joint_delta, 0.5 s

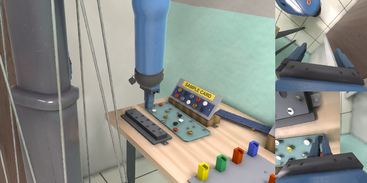R joints -19 12 77 0 -88 54, 480 -73 22, 0 0 -100, 57 82 0, 13. L joints 24 -5 116 0 -112 -26, 371 342 136, 0 0 -100, 5 100 0, 94. Torso joints 736. Base. Camera -652 -490 617, 84 36 -40, 40 -92 2

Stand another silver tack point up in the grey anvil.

R499492544500464501488 L500500501500500500500 B500500500
